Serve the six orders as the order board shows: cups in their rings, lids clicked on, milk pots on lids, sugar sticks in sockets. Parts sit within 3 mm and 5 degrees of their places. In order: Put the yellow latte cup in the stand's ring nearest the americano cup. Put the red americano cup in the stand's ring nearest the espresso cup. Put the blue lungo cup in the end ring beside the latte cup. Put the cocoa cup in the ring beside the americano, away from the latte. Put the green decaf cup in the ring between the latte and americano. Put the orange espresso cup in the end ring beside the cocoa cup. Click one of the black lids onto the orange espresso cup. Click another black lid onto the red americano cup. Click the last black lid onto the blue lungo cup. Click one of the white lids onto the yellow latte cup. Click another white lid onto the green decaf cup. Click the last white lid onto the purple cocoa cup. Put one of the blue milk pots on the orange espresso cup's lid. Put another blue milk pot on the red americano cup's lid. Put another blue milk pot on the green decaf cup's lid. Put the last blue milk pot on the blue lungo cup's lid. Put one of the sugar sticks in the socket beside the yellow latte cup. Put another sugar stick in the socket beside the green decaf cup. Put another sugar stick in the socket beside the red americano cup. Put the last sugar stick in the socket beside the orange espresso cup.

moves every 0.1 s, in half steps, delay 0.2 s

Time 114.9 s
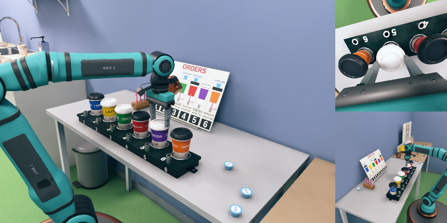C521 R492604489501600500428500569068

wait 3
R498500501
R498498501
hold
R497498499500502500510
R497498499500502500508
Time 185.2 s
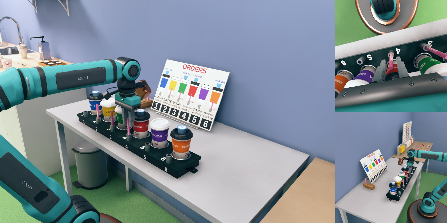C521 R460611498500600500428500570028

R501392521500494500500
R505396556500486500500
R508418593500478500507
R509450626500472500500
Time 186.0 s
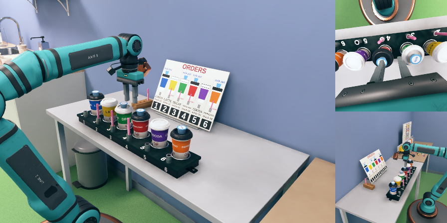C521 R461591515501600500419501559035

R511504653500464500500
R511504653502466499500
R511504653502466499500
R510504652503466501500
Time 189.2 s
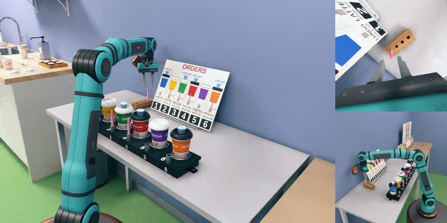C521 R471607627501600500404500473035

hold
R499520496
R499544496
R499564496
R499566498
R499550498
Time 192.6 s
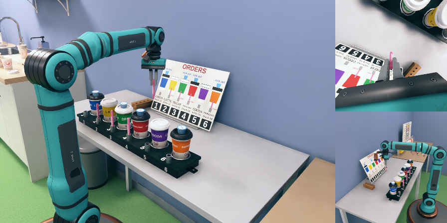C521 R483587562500600500401500513009

R527476344499526498500
R527476344497526499500
R527476344497528499500
R527476344497528499500
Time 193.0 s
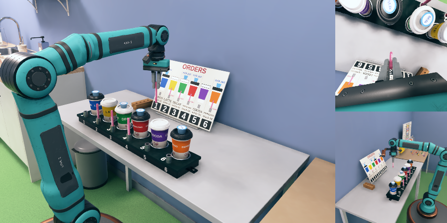C521 R487584538500600501404499527009

R527476344497528499500
R527478344497526499500
R527482344497526499500
R527486344497526499500
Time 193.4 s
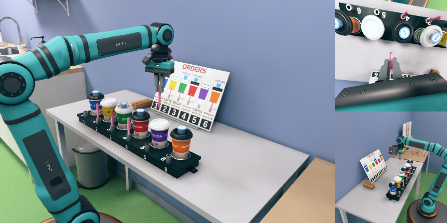C521 R491580513500600501409499541009

R527492344497528499500
R527494344497528499500
R527498344497528499500
R526502342497528499500
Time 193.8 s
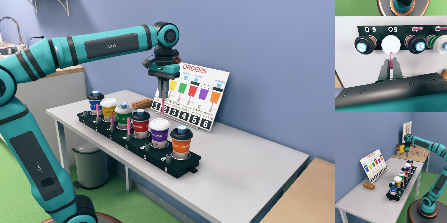C521 R496579489500600501416499554009

R526512348497526499500
R523546375497522499500
R517582411
R509604448497508499500
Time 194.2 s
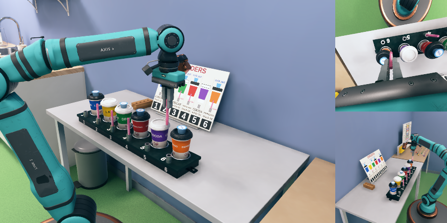C521 R500580466500600501425499566009

R504606475
R500584489
R499560496
R499534498
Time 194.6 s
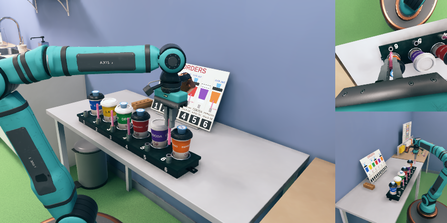C521 R501595457500600500428500570009

R498516501500500500500
hold
hold
hold
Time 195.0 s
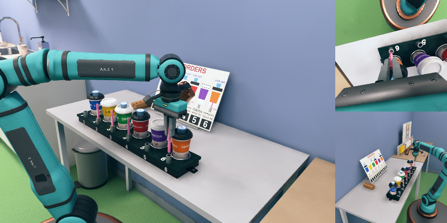C521 R501601457500600500428500570009

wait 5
R498506501
R497514499
R497526499
R497534499
R497542499
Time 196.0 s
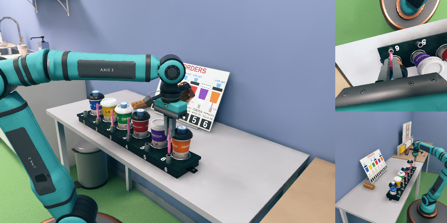C521 R501602457500600500428500570009

R498544501
R498536501
R497524499
R497510499
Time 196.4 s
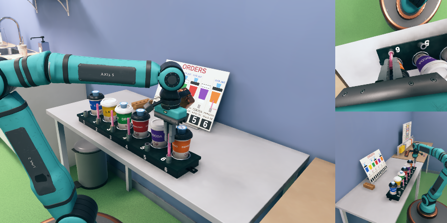C521 R501608457500600500428500570009

hold
hold
R498500501500500500519
hold
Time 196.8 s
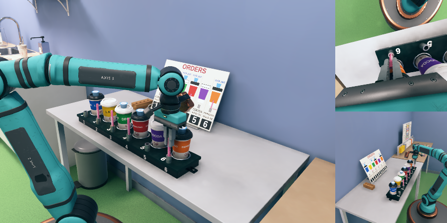C521 R501611457500600500428500570009

hold
hold
R497494499
R497474499
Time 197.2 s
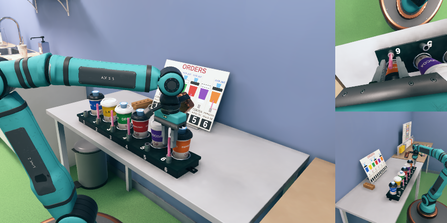C521 R501611457500600500428500570028

R497448497
R494410496
R490380489500500500540
R473366472500500500540
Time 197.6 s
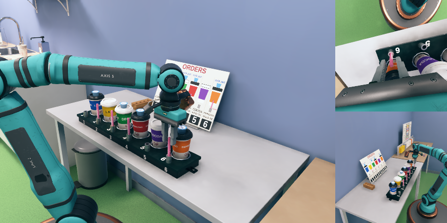C521 R501607457500600500428500570028

R457368456500500500540
R450390450500500500540
R454414455500500500533
R468448469
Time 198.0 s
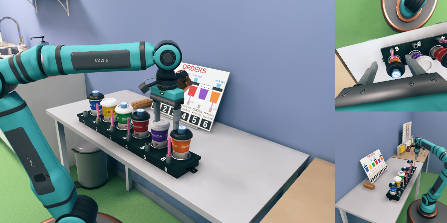C521 R497587453500600501428500570087

R481472483
R494488494498500501500
hold
hold
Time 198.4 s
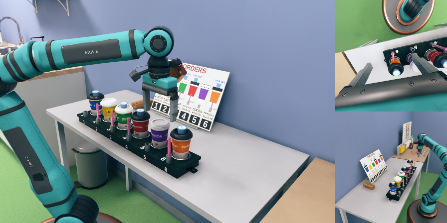C521 R492579448501600501428500570110

R497500499
hold
hold
hold
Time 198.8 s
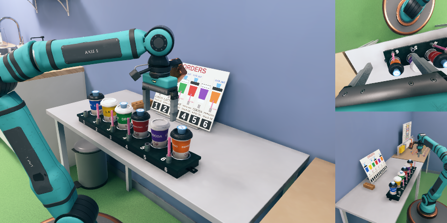C521 R493579448500600500428500570110

hold
hold
hold
hold
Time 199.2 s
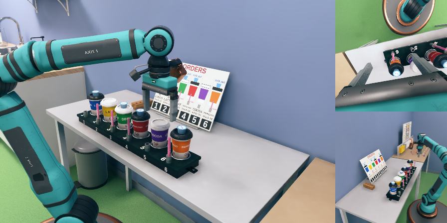C521 R492579448500600500428500570110

hold
hold
hold
hold
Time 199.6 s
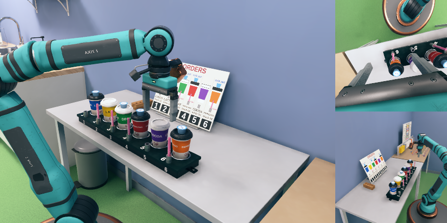C521 R492579448500600500428500570110

done
